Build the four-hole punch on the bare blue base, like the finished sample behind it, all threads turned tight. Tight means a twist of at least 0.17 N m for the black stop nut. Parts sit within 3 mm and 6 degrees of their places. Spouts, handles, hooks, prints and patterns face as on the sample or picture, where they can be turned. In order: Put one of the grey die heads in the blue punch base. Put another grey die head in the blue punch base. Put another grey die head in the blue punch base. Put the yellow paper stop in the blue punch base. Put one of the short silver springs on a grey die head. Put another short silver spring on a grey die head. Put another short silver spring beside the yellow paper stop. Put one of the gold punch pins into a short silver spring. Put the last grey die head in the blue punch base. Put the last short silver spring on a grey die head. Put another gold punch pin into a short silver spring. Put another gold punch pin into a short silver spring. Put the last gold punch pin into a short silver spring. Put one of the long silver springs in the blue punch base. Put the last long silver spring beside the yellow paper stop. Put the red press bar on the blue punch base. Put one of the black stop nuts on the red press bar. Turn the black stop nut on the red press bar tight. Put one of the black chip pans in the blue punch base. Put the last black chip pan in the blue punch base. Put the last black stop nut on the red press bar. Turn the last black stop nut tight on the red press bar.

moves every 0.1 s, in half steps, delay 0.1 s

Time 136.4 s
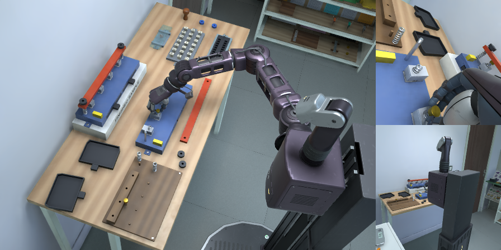C554 R496809484498600500408499462017t512524604i520553605m505554605r491536547l482535543e582752503

Rt500498500i500504500m500503500l500498505
R500496498r500499502
R500480498r500500502l500500502
R499462492l501500501
R491456460l501500501
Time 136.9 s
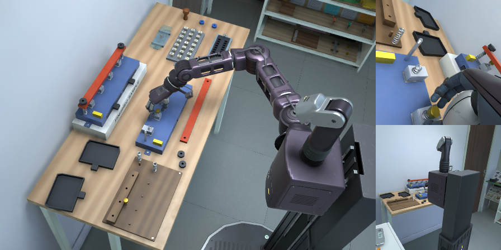C554 R496806484498600500408499462025t512520604i520558605m505558605r491534552l481533548e582751503

R483462426500498500500r500500502l501500501e471488493
R475468400l500500502e459486489
R474474394500498498500l500500501
R475484390r500500501
R473496388500498500500
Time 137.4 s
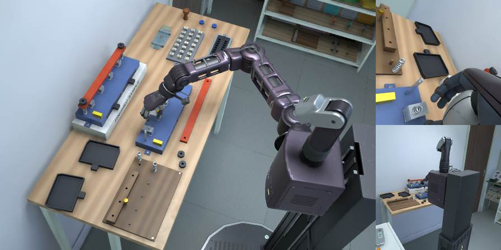C554 R491798464499600500408499461025t512520604i520558605m505558605r491534555l482533550e571749500

R473506388r500499501
R475512390500498500500
R475514390
R475514388500498500500
R473514390e430510439
